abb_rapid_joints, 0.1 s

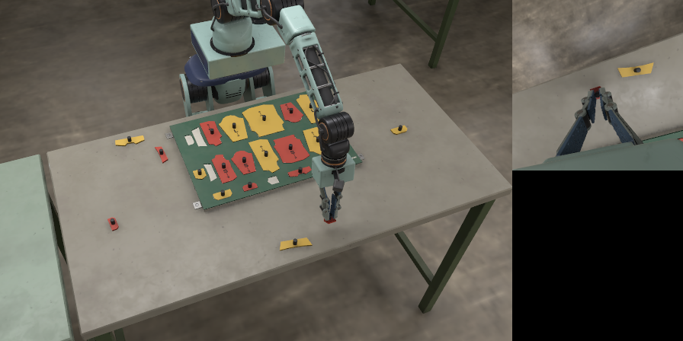R joints -6 56 -3 65 2 50 6, 711 45 60, 17 0 -99, -5 -100 -1, 11. Torso joints 397. Base. Camera 1440 -466 1222, -61 24 -76, 35 94 2
MoveAbsJ [-5.5,55.7,-2.6,64.8,1.6,49.8,6.4], vmax, fine, tool0;
g_MoveTo 10.6;
Set_torso [397.2];
Set_base [0.0,0.0,0.0];

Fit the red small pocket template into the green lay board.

MoveAbsJ [-3.7,46.3,-2.3,81.8,1.6,42.8,4.2], vmax, fine, tool0;
g_MoveTo 0.0;
